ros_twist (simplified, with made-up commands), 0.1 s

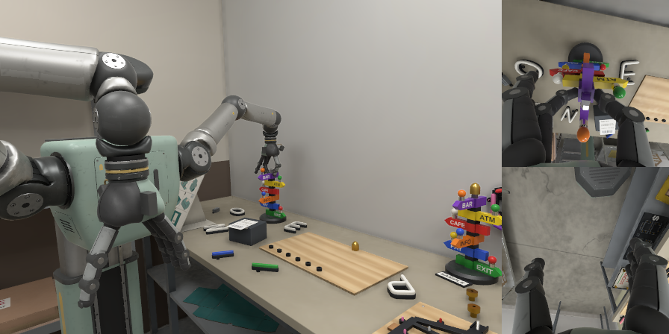R 443 -196 266, 0 0 -100, 0 100 0, 126, tips 0 -75 145, 23 74 147, 0 74 147, -23 74 147. L -52 856 239, 0 -1 -100, 98 -18 0, 19, tips 0 20 144, 23 -77 145, 0 -16 146, -23 -89 140. Base. Camera 880 -448 485, -63 77 -13, 78 63 -4

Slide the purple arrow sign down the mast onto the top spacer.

right_twist: {linear: {x: 0.000, y: 0.000, z: 0.000}, angular: {x: 0.00, y: 0.00, z: 0.00}}
right_gripper: {position: 0.126}
right_thumb: {thumb_x: 0.000, thumb_y: 0.000, thumb_z: 0.000}
right_index: {index_x: 0.000, index_y: 0.000, index_z: 0.000}
right_middle: {middle_x: 0.000, middle_y: 0.000, middle_z: 0.000}
right_ring: {ring_x: 0.000, ring_y: 0.000, ring_z: 0.000}
left_twist: {linear: {x: 0.000, y: 0.000, z: 0.000}, angular: {x: 0.00, y: 0.00, z: 0.00}}
left_gripper: {position: 0.005}
left_thumb: {thumb_x: 0.000, thumb_y: 0.059, thumb_z: 0.011}
left_index: {index_x: 0.000, index_y: 0.000, index_z: 0.000}
left_middle: {middle_x: 0.000, middle_y: -0.104, middle_z: 0.040}
left_ring: {ring_x: 0.000, ring_y: 0.000, ring_z: 0.000}
cmd_vel: {linear: {x: 0.000, y: 0.000}, angular: {z: 0.00}}
